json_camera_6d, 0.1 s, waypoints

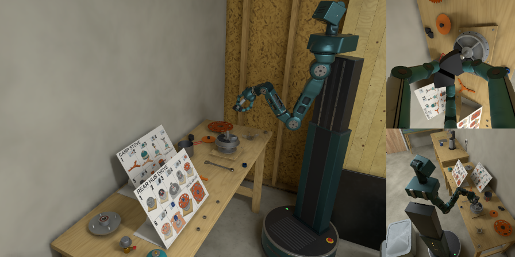R 304 -138 1852, -47 67 58, 34 74 -58, 44, tips 0 -30 151, 26 15 151, -26 15 151. Base. Camera 996, -2 -91 -42
{"arm": {"position": [0.304, -0.138, 1.852], "rotation": [0.815, 0.080, 0.574, 0.336, 0.741, -0.581], "gripper": 0.044, "thumb": [0.000, -0.030, 0.151], "index": [0.026, 0.015, 0.151], "middle": [-0.026, 0.015, 0.151]}, "base": [0.000, 0.000, 0.000]}

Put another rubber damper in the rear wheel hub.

{"arm": {"position": [0.294, -0.106, 1.873], "rotation": [0.855, 0.227, 0.467, 0.176, 0.720, -0.671], "gripper": 0.029, "thumb": [0.000, 0.000, 0.136], "index": [-0.004, -0.008, 0.132], "middle": [0.006, -0.010, 0.129]}, "base": [0.000, 0.000, 0.000]}
